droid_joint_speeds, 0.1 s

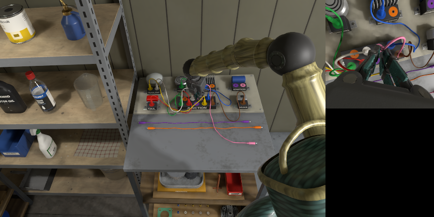R joints 137 -10 21 87 -33 -46 86, 844 11 909, 23 -20 -95, -68 -74 -1, 10. Torso joints 509. Base. Camera -71 274 1845, 68 -5 -73, -17 -98 -9

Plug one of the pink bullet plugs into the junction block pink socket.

[0.00, 0.00, 0.00, 0.00, 0.00, 0.00, 0.00, 1.00, 0.000, 0.000, 0.000, 0.00]
